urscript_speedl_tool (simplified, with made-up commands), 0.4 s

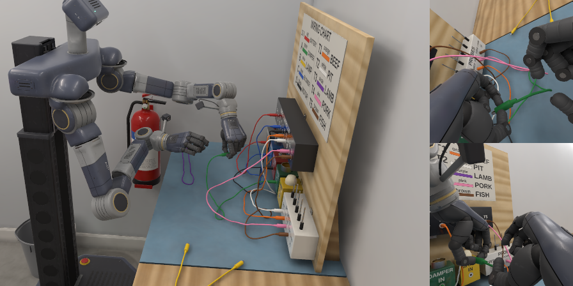R 13 592 1257, 93 37 -1, 27 -68 -68, 11, tips 18 29 107, 18 66 108, 6 43 75, -10 40 66, -21 39 60. L 87 626 1267, -1 100 3, -36 -3 93, 0, tips 18 -36 106, 19 -57 107, 7 -45 63, -10 -43 56, -22 -42 50. Base. Camera 786, 3 41 91, 100 -7 0

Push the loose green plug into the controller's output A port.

right: speedl(in_tool([0.004, -0.003, 0.000, 0.00, 0.00, -0.01]), a=5)
right: rq_move(227)
right: set_thumb([0.000, 0.000, 0.000])
right: set_index([0.000, 0.000, 0.000])
right: set_middle([0.000, 0.000, 0.000])
right: set_ring([0.000, 0.000, 0.000])
right: set_little([0.000, 0.000, 0.000])
left: speedl(in_tool([-0.001, 0.004, 0.000, 0.00, 0.00, 0.00]), a=5)
left: rq_move(255)
left: set_thumb([0.000, 0.000, 0.000])
left: set_index([0.000, 0.000, 0.000])
left: set_middle([0.000, 0.000, 0.000])
left: set_ring([0.000, 0.000, 0.000])
left: set_little([0.000, 0.000, 0.000])
set_base([0.085, 0.234, 0.005])
